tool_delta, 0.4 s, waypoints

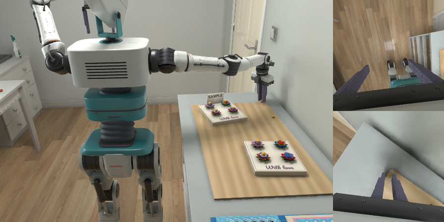R 543 690 1434, 14 99 7, 47 0 -89, 21. L -374 280 1520, 0 100 0, 100 0 -3, 128. Base. Camera 1560, -2 46 89, 100 3 0

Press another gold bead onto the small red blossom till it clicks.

R499500503500500500479 L500500500 B500500500
